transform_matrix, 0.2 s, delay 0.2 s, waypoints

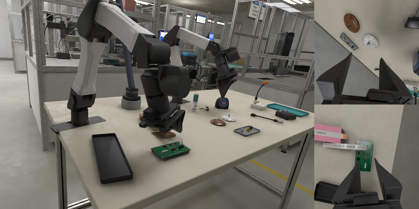R 426 -174 90, 9 34 -93, 98 13 14, 42. L 322 322 113, 57 -12 -81, -35 86 -37, 75. Camera 772 -628 330, -65 70 -29, 70 70 10
right matrix: -0.165 0.982 0.088 0.426 0.930 0.125 0.345 -0.174 0.328 0.139 -0.935 0.090; gripper: 0.042
left matrix: -0.744 -0.348 0.571 0.322 -0.495 0.860 -0.121 0.322 -0.449 -0.373 -0.812 0.113; gripper: 0.075

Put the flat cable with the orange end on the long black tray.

right matrix: -0.377 0.915 0.147 0.410 0.914 0.342 0.218 -0.155 0.149 0.217 -0.965 0.103; gripper: 0.041
